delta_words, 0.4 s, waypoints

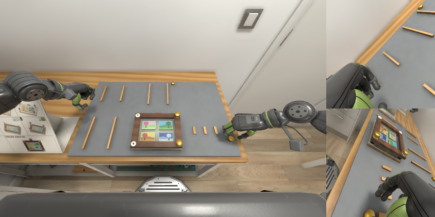R 304 504 221, -1 100 -1, -96 0 27, 36, tips 15 21 124, 23 72 125, 7 72 126, -10 41 65, -21 39 59. L -327 434 344, 0 100 -1, -25 -1 -97, 14, tips 17 -26 106, 17 -67 108, 6 -44 74, -10 -40 66, -21 -39 60. Base. Head 0 54. Camera 570, 0 81 59, 100 0 0

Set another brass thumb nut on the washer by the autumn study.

R right 10 down 7 away 2 tipaway 0 close 1t500500500i500500500m500500500r500500500l500500500 L right 0 tipaway 0 open 1t500500500i500500500m500500500r500500500l500500500 B500500500 E501500
